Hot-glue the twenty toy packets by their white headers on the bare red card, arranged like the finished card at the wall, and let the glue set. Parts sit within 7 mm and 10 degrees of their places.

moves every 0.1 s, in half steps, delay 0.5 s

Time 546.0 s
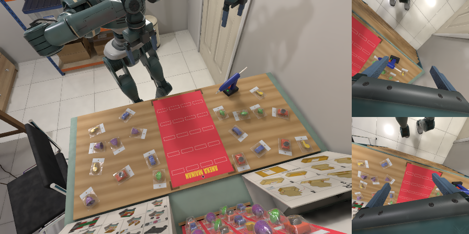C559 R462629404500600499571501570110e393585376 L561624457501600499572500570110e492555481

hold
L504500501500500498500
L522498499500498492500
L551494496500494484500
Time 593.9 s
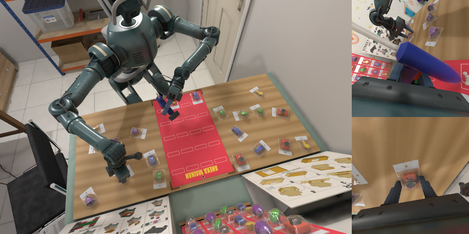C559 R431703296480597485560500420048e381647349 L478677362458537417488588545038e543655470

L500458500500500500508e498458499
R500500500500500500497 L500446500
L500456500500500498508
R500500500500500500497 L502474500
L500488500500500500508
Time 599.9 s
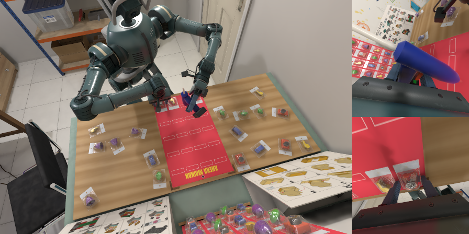C559 R471703393494597523403500475055e407640348 L507666359459537417488588546044e547654477

R473488463500452500500e484500500
R462496443500432500500e475506498
R458500426500416500500e470512497
R458502415500408500500e473514498
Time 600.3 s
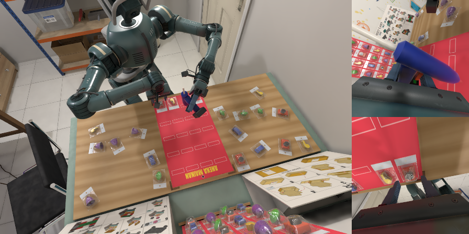C559 R470693393494597523404500473055e406637348 L507666359459537417488588546044e547654477

R463502410500404500500e473514498
R468500405500404498500e473510500
R477500401498404499497
R483500401498404500500
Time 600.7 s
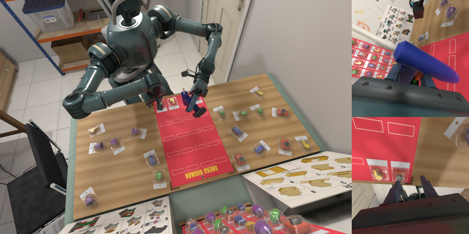C559 R464691383485597519422500437052e402637348 L507666359459537417488588546044e547654477

R491500401498402500500 L498500499
R500500402500402498500 L490500494
R506500404500404498500e484502502 L474498484500502500500
R514500409498404499500e488496503 L457498473500504500500
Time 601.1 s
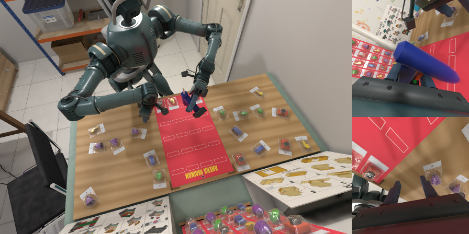C559 R456691363477597505482501402052e395640348 L507666359459537417488588546044e547654477

R519500413498404499500 L440498465500504500500
R525500420498404499500 L433498458500504500500
R528500428498402499500 L428498455500506498500
R530500435498404499500 L428502457
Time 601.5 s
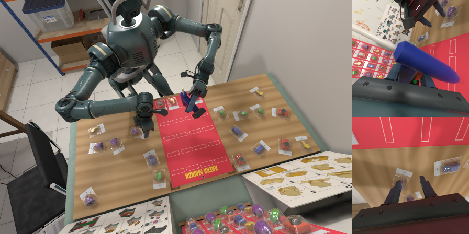C559 R455691342479597489551501414049e391642348 L505667358459537417488588546044e546654477

R529498446498410499500 L433514460500504500500
R525498457500418498500 L440526465498504500500
R519500469500438498500 L460540477
R512500481498460499500e500496500 L476544487500502500500e484516483
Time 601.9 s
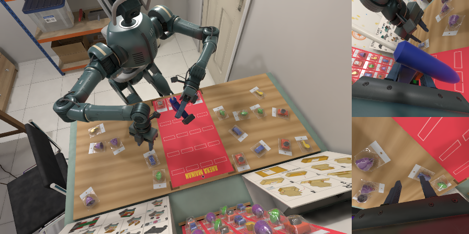C559 R459691324492597477595501468049e389643348 L492667350456538419490588546044e541652467

R507500494498480500500 L491534496e492514492
R502498500 L496522499
hold
R500498500500500500500
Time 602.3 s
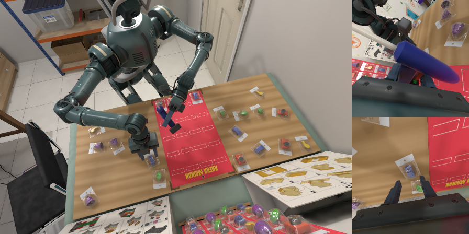C559 R465691312508597477595500531049e389644348 L478671342453537420491588546044e532653456

L500498502
hold
hold
hold
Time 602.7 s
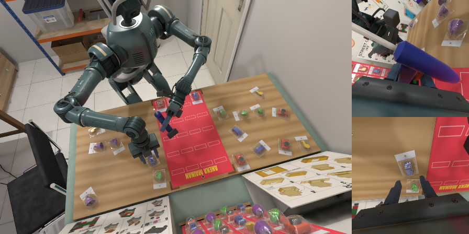C559 R466691311510597478590500543049e389644348 L476678340453537420492588546044e530657454

R500504500500498500500 L497496503500500500490
R500512498 L491494506
R500526498 L493496504500500500490
R500538500 L500498502500500500490
R500546500 L511500504500500500490
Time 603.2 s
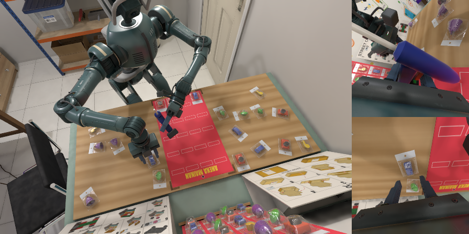C559 R466691311510597478590500543049e389644348 L476678340453537420492588546044e530657454

R500542500500500500492 L520500506500500500490
R500530500 L522500505500500500490
R500516500 L519498504
L511498504
